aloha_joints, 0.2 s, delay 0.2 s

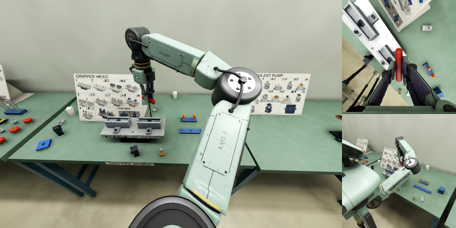R joints 35 116 -78 88 -64 102 4, 716 127 229, 0 0 -100, 81 -58 0, 15. Torso joints 620. Base. Head 1 41. Camera 240 2 538, 76 2 -65, 2 -100 0
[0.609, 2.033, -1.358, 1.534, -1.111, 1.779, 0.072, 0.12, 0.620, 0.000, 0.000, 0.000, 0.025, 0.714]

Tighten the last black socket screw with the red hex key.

[0.614, 2.041, -1.366, 1.534, -1.098, 1.767, 0.931, 0.00, 0.620, 0.000, 0.000, 0.000, 0.026, 0.714]
